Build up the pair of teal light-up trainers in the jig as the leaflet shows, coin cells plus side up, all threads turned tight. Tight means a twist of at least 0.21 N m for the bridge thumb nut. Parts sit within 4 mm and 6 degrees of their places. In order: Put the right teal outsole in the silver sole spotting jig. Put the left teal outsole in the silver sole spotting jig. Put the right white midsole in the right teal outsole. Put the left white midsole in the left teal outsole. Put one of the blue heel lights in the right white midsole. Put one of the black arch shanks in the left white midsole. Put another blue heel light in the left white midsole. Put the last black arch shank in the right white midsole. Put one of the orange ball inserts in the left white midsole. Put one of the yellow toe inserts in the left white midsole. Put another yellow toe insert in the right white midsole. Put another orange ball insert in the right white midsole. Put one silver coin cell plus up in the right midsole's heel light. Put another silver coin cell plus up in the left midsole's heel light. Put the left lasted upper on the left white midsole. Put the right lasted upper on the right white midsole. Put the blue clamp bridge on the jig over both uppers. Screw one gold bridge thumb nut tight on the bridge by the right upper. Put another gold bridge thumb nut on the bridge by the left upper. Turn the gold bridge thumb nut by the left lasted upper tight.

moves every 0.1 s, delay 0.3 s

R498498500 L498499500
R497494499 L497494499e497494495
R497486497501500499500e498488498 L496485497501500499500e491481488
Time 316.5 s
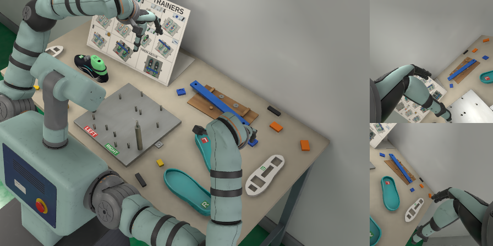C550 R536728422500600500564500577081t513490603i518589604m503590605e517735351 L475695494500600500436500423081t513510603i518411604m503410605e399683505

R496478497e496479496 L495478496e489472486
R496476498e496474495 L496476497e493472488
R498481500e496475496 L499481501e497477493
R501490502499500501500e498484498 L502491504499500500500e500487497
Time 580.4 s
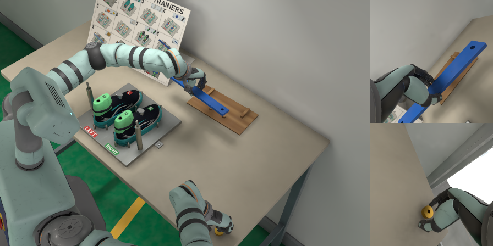C550 R526792395500600500598500482026t513513604i513566605m505536563e503720330 L511760507500600500426500432025t513479604i518442605m503442605e428736523

Rt500504500i500497500 L498497499
Rt500506500i500495500 L494493493500502500500
Ri500495500 L488488485500505500500
Rt500504500i500495500 L482482476500508500500
Rt500504500i500495500 L477477468500510500500
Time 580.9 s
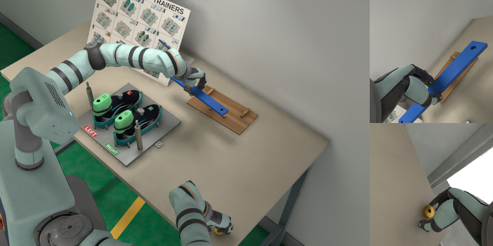C550 R526793395500600500598500482022t513516604i513563605m505536563e503720330 L510760506500600500425500433025t513479604i518442605m504442605e427735523

Ri500494500 L475475466500511501500
Rt500504500i500494500 L476477468499511501500
Rt500504500i500494500 L482482475499508501500
Rt500504499i501495498 L488487484499505501500
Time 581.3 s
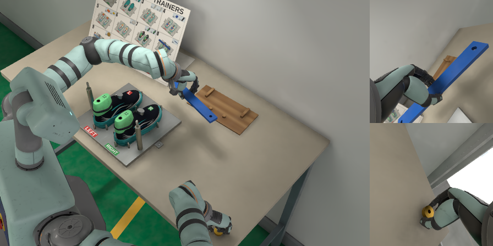C550 R526792395500600500598500482015t513520604i513558606m505536563e503720330 L501751493500600501417501445025t513479604i518442605m504442605e425729524

Rt501512497i502487496m500500498 L494493492500503500500
R499497500t501520493i503480492m500500497 L497496498500501500500
R499489500t502521493i503480493
R500479502500499500500t502522493i503479492m500500497
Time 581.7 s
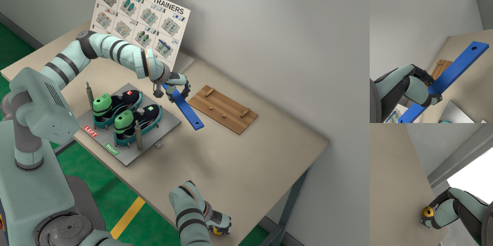C550 R526792395500600500598500482012t513521604i513555605m505536562e503720330 L496746486500600500412500452025t513479604i518442605m504442605e424725524

R502470510500493500500t502521493 L498498499
R506464519500486500500m500500497
R510462528500479500500 L499498500
R513463535500474500500
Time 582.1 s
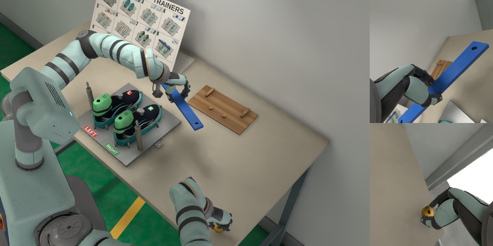C550 R526785397500600500599500487011t513522604i513555605m505537559e501717329 L496746486500600500412500452025t513479604i518442605m504442605e424725524

R514463539500472499500m500500497
R514464539500471499500
R514464539501471500500
R514463539501471500500m500501498
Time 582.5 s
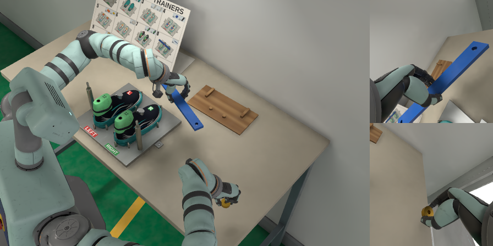C550 R532769412500600499597501524011t513522604i512555605m505537556e502714332 L496746486500600500412500452025t513479604i518442605m504442605e424725524

R514463539501471499500
R513465538501472499500
R512474535501474500500
R510485530501478500500e507506531
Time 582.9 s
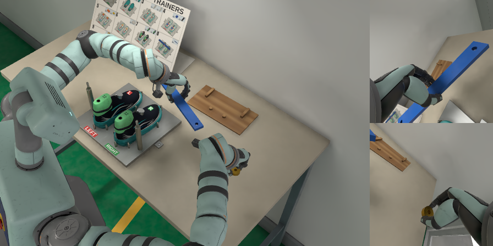C550 R539753429500600499577501563011t513522604i512555605m505537553e505713342 L496746486500600500412500452025t513479604i518442605m504442605e424725524

R506499519501486499500e505507521
R502509507
R500507501501499500500
hold
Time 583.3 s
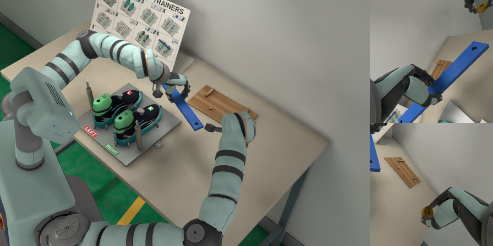C550 R544747442500600499553501585011t513522604i512555605m505538553e508715353 L496747486500600500412500452025t513479604i518442605m504442605e424725524

R498499499
R498499499500500499500 Lt503479493
hold
R499499500
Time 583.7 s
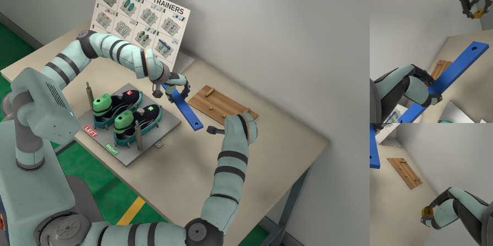C550 R544749442500600500552500585011t513522604i513555605m505538553e508716353 L496746486500600500412500452025t513479604i518442605m504442605e424725524

hold
hold
B497500504
B488498517
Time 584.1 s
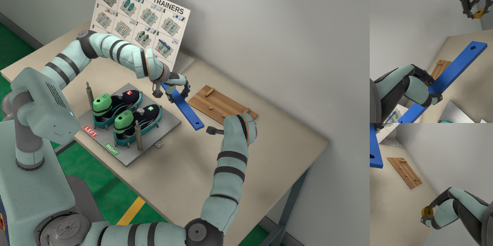C550 R545749443500600500552500585011t513522604i513555605m505538553e508716353 L496746486500600500412500452025t514479604i518442605m504442605e424725524

R496497499500500500500 B475496534
B464494548
B458493557
B455492561
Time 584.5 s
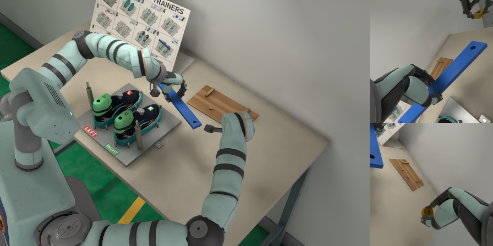C550 R539750448499600500548501588011t513522604i513555605m505538553e506716356 L488747489499600500415499448025t514479604i518442605m504442605e413725523

R501500500 B457492560
B463493552
B472495538
B484498521
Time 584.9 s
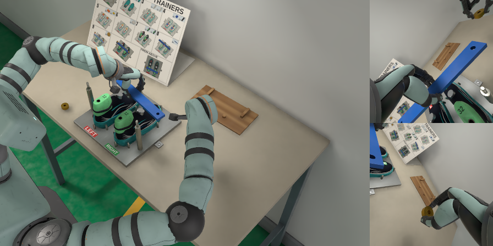C550 R510748461501600500531500595011t513522604i513555605m505538553e497716366 L453746492500600500426500433025t514479604i518442605m504442605e375725513

hold
hold
hold
hold
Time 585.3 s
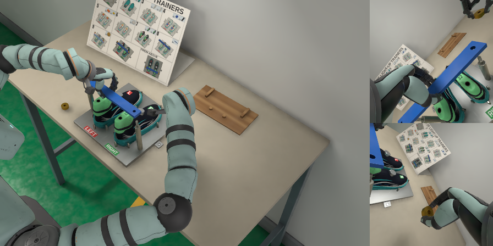C550 R500749466500600500524500597011t513522604i513555605m505538553e493716371 L440746492500600500431500428025t514479604i518442605m504442605e361726507

hold
Lt501479494
hold
Rt501521493
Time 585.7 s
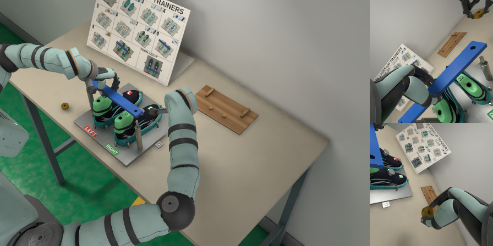C550 R500749466500600500524500597011t513522604i513555605m505538553e493716370 L441746492500600500431500428025t514479604i518442605m504442605e361725507

hold
hold
L500501496
L501505495
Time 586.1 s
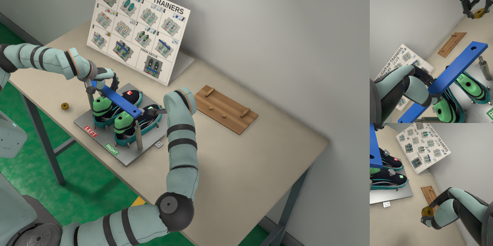C550 R501749466500600500524500597011t513522604i513555605m505538553e493716370 L441747492500600500431500428025t513479604i518442605m504442605e361725507

L501508497500501500500
L500509498
L499506499
hold
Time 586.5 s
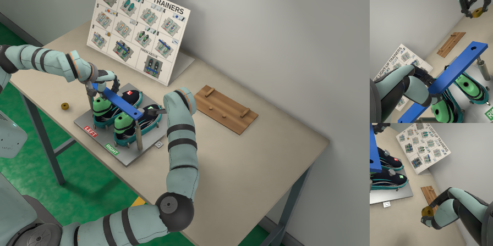C550 R500749466500600500524500597011t513522604i513555605m505538553e493716370 L442749491500600500430500428025t513479604i518442605m504442605e362727507

hold
hold
L499499499
L499501499
L499503499
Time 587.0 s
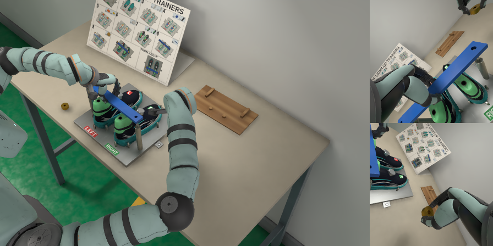C550 R500749466500600500524500597011t513522604i513555605m505538553e493716370 L442751491500600500430500428025t513479604i518442605m504442605e362728507

L499504499
L499503499
L499501500
L499501500
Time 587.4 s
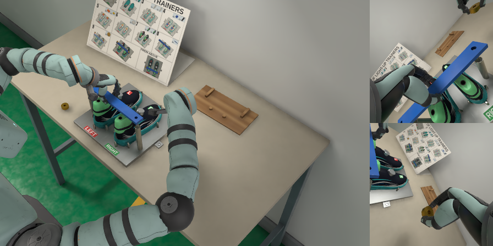C550 R501749466500600500524500597011t513522604i513555605m505538553e493716370 L442753491500600500430500428025t513479604i518442605m504442605e361729508

L499502499
L499503499
L499504499
L499504499
